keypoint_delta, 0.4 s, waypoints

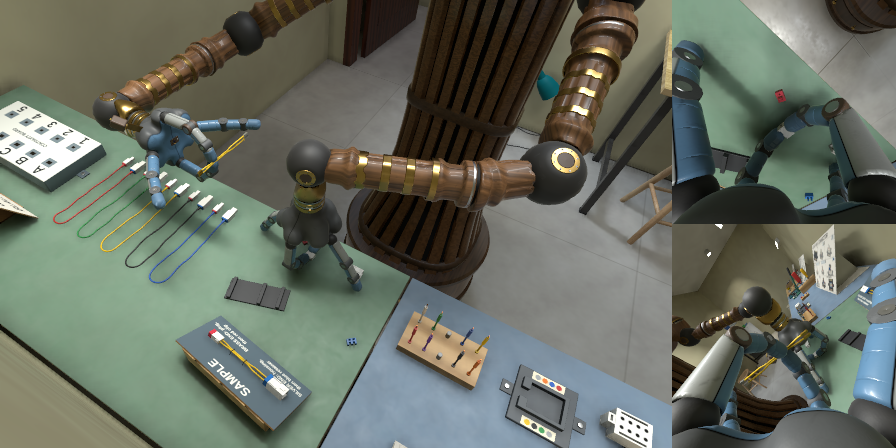R -204 558 605, 86 0 -51, 0 100 0, 0, tips 0 -8 162, 137 0 165, 0 8 162, -138 0 164. L -18 769 535, 0 100 0, 59 0 81, 8, tips 0 14 161, 131 0 169, 0 -14 161, -131 0 169. Base. Camera 1577, 4 77 63, 100 -6 0

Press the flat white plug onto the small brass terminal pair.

R517499491500496500500505500t500503498i499500500m500498499r500500500 L505441497494499494503499507t500488491i487500508m500520484r513500508 B500500500
